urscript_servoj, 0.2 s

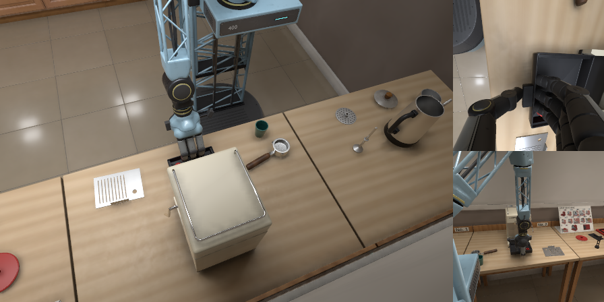R joints 51 42 10 126 46 4 -90, 502 -335 61, 24 1 -97, 97 1 24, 19, tips 0 -22 175, 30 20 178, 0 20 178, -30 20 178. Torso joints 565. Base. Camera 1026 -452 958, -45 23 -86, 35 93 6
servoj([0.8855, 0.7341, 0.1778, 2.1973, 0.8045, 0.0717, -1.5706])
rq_move(224)
set_thumb([0.000, -0.022, 0.175])
set_index([0.030, 0.020, 0.178])
set_middle([0.000, 0.020, 0.178])
set_ring([-0.030, 0.020, 0.178])
set_torso([0.565])
set_base([0.000, 0.000, 0.0000])

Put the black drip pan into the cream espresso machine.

servoj([0.8215, 0.7469, 0.1380, 2.1662, 0.8129, 0.0741, -1.5372])
rq_move(249)
set_thumb([0.000, 0.007, 0.161])
set_index([0.030, 0.004, 0.172])
set_middle([0.000, 0.003, 0.172])
set_ring([-0.030, 0.004, 0.172])
